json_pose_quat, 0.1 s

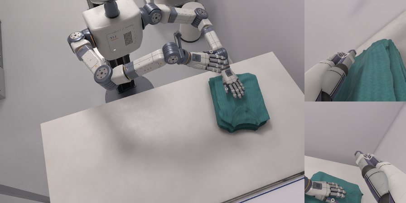R 545 263 383, -3 39 -92, 55 77 31, 30, tips 55 104 74, 27 144 97, 5 154 102, -18 145 97, -40 123 85. L 609 448 71, 42 -3 -91, -90 10 -42, 29, tips 56 -104 75, 27 -143 97, 4 -153 102, -18 -145 98, -40 -123 86. Base. Camera 1057 -245 1333, -43 18 -89, 46 89 -4
{"right": {"position": [0.545, 0.263, 0.383], "rotation": [0.069, -0.282, -0.939, -0.186], "gripper": 0.030, "thumb": [0.055, 0.104, 0.074], "index": [0.027, 0.144, 0.097], "middle": [0.005, 0.154, 0.102], "ring": [-0.018, 0.145, 0.097], "little": [-0.040, 0.123, 0.085]}, "left": {"position": [0.609, 0.448, 0.071], "rotation": [0.150, -0.653, 0.726, -0.155], "gripper": 0.029, "thumb": [0.056, -0.104, 0.075], "index": [0.027, -0.143, 0.097], "middle": [0.004, -0.153, 0.102], "ring": [-0.018, -0.145, 0.098], "little": [-0.040, -0.123, 0.086]}, "base": [0.000, 0.000, 0.000]}

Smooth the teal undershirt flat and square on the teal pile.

{"right": {"gripper": 0.029, "thumb": [0.056, 0.104, 0.074], "index": [0.026, 0.143, 0.097], "middle": [0.005, 0.153, 0.102]}, "left": {"position": [0.588, 0.437, 0.068], "rotation": [0.147, -0.647, 0.732, -0.153], "gripper": 0.030, "index": [0.027, -0.144, 0.096], "middle": [0.004, -0.152, 0.103]}}
